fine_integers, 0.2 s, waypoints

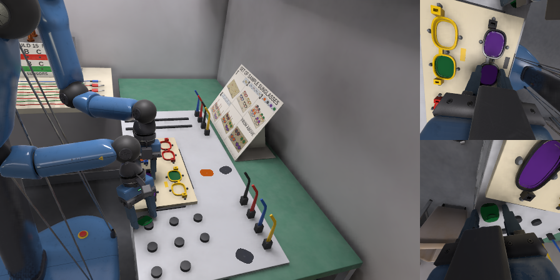R 323 -289 827, 17 -27 -95, 87 49 2, 54. L 350 -125 846, -1 -26 -97, -100 -1 1, 38. Base. Camera 253 -875 1503, 32 78 -54, 95 -30 13
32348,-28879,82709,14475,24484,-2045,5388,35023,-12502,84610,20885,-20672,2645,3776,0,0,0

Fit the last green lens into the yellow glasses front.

32350,-28915,82657,14463,24479,-2039,1388,35040,-12475,84534,20981,-20586,2672,5276,11,7,1
